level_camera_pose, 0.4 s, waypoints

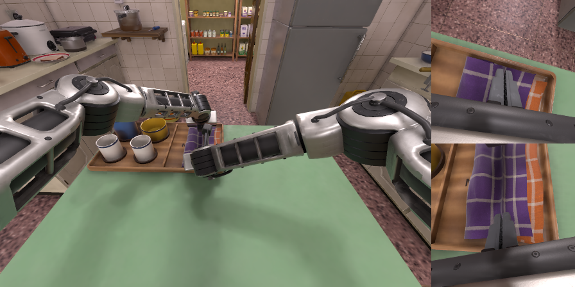R -48 425 397, -13 71 69, 98 0 18, 2. L -54 426 589, -2 80 60, 100 0 3, 2. Base. Camera 452, 0 67 75, 100 0 0
R488606349487571569598500518002 L486606397498580560600500503002 B500500500

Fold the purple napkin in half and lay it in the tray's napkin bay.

R490607349487571569598500518029 L488607397497580560600500504025
